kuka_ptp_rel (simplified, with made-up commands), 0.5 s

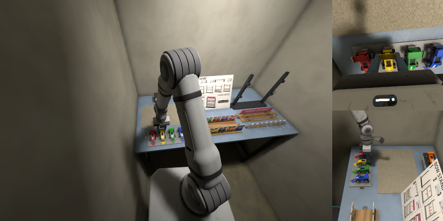R joints -21 34 124 0 22 17, 459 155 858, -1 0 -100, 7 -100 0, 39. Torso joints 532. Base. Head -3 48. Camera 3 146 1563, 67 -3 -74, -5 -100 0

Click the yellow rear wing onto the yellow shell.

PTP_REL {A1 0.08, A2 1.58, A3 -0.40, A4 0.04, A5 -1.09, A6 -0.12}
GRIP(28.2)
